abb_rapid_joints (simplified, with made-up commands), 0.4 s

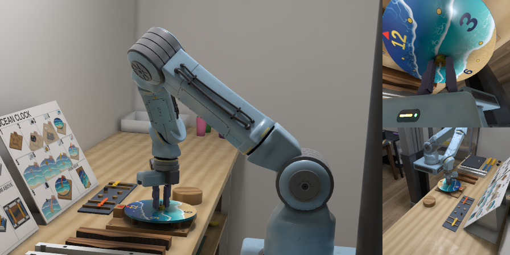R joints -1 51 -57 118 47 56 117, 404 -280 58, 0 1 -100, -73 -69 -1, 20. Torso joints 506. Base. Camera 118 1311 534, 14 -98 -17, -99 -15 5
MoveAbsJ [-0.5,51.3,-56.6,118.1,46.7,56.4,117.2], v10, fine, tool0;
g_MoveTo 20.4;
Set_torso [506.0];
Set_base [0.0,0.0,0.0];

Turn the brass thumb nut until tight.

MoveAbsJ [-0.5,51.4,-56.5,118.1,46.9,56.3,117.2], v10, fine, tool0;
g_MoveTo 35.4;
Set_base [0.0,-0.2,0.0];
